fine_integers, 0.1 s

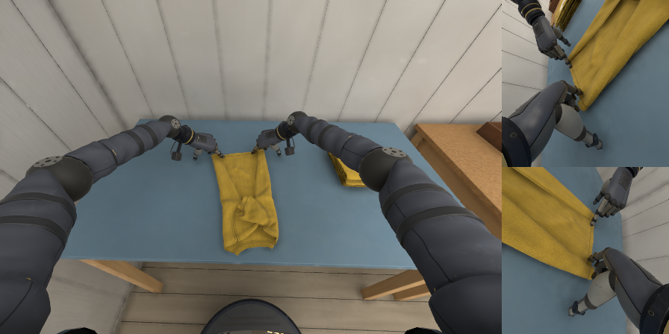R 713 -65 16, 25 -6 -97, 16 99 -2, 71, tips 15 -12 123, 15 105 124, 6 43 75, -10 40 66, -21 39 59. L 690 175 16, 25 7 -97, -16 99 3, 71, tips 15 12 123, 15 -104 124, 6 -43 75, -10 -40 66, -21 -39 60. Base. Head 0 48. Camera 129 0 579, 67 0 -74, 0 -100 0
71309,-6521,1645,2321,28749,-640,7142,1453,-1209,12268,1518,10532,12382,595,4335,7469,-993,4035,6631,-2117,3912,5933,68981,17530,1631,-2262,28713,717,7096,1475,1231,12283,1511,-10402,12426,581,-4328,7475,-976,-4038,6625,-2147,-3876,6014,0,0,0,-3,8380

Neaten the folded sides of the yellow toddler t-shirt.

71308,-6511,1699,2324,28744,-641,7125,1458,-1192,12314,1498,10539,12384,589,4287,7511,-997,4042,6621,-2107,3841,5966,68964,17526,1627,-2259,28713,727,7038,1519,1183,12300,1506,-10431,12393,598,-4370,7533,-969,-4070,6646,-2133,-3877,6011,-1,0,0,-5,8365
